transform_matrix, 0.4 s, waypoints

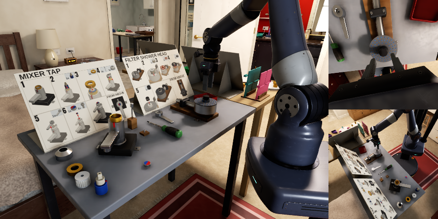R 291 -390 956, 1 0 -100, -49 -87 -1, 44. Base. Camera 384 623 1271, 10 -91 -40, -99 -11 1
matrix: 0.874 -0.487 0.009 0.291 -0.487 -0.874 0.004 -0.390 0.006 -0.007 -1.000 0.956; gripper: 0.044
base: 0.000 0.000 0.000

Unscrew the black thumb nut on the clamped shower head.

matrix: 0.873 -0.487 0.009 0.293 -0.487 -0.873 0.003 -0.393 0.007 -0.007 -1.000 0.908
